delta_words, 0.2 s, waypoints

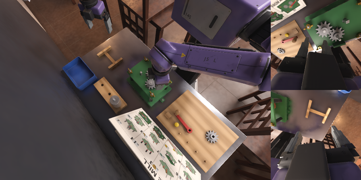R -201 471 503, 0 100 0, -94 0 34, 94. L 67 541 236, 1 100 0, -8 0 100, 42. Base. Camera 736, -6 93 35, 100 6 0

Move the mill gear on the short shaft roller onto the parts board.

R right 0 tipaway 0 L left 27 down 26 away 23 tipleft 1 B500500500
